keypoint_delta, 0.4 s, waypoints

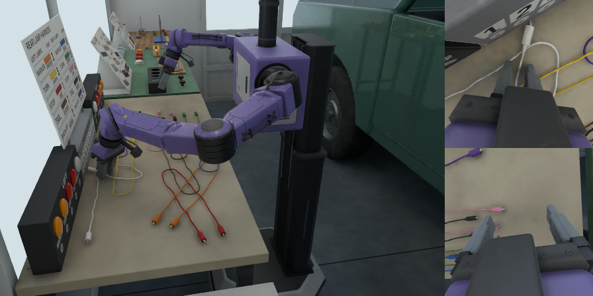R -270 506 1601, -42 91 -8, -18 0 98, 94. L -371 608 1005, -31 94 16, 45 0 89, 26. Base. Camera 626, 0 46 89, 100 0 0

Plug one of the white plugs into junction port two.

R500500500 L500500500488500477512500523 B500500500
